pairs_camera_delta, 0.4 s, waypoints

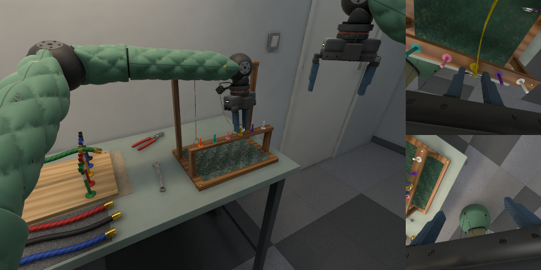R 356 -126 553, 0 87 49, 95 14 -26, 110. L 138 -29 749, 11 92 37, 82 -29 49, 31. Camera 490, 0 -87 -49

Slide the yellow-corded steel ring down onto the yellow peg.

R: position x=+0 y=+0 z=+0 rotation rx=+0.1 ry=+0.0 rz=+0.0 | L: position x=-1 y=+10 z=+6 grip=-5
